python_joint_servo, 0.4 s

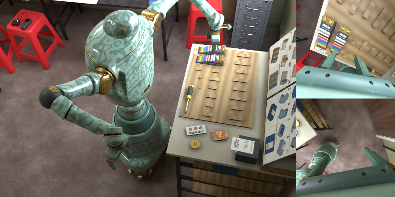R joints 17 129 -24 119 143 -77 31, 317 -474 329, 0 0 -100, 0 -100 0, 110. L joints 10 91 -17 116 114 -93 -94, 352 451 186, 0 -2 -100, 53 -85 2, 56. Torso joints 356. Base. Camera 871 -901 1701, -36 45 -82, 85 51 -9
right.servo_j([0.298, 2.244, -0.422, 2.069, 2.497, -1.352, 0.546])
right.gripper.move(0.110)
left.servo_j([0.178, 1.590, -0.294, 2.026, 1.989, -1.617, -1.642])
left.gripper.move(0.056)
torso.move(0.356)
base.move(0.000, 0.000, 0.000)

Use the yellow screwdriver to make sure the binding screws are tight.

right.servo_j([0.296, 2.243, -0.421, 2.069, 2.496, -1.351, 0.546])
left.servo_j([0.175, 1.417, -0.324, 2.180, 1.877, -1.542, -0.939])
